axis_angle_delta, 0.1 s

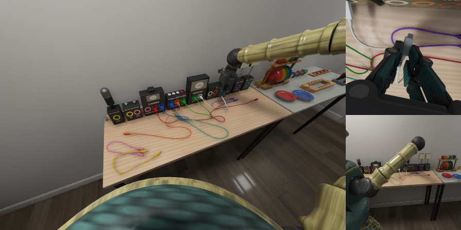R 810 -272 957, 1 3 -100, 20 -98 -2, 13. Base. Head 5 46. Camera 131 6 1415, 70 6 -72, 8 -100 0

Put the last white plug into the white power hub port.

position: 0.8 1.8 -2.1; rotation: -0.05 0.00 1.00 10.0; gripper: 0.0
base: 0.0 0.0 0.0
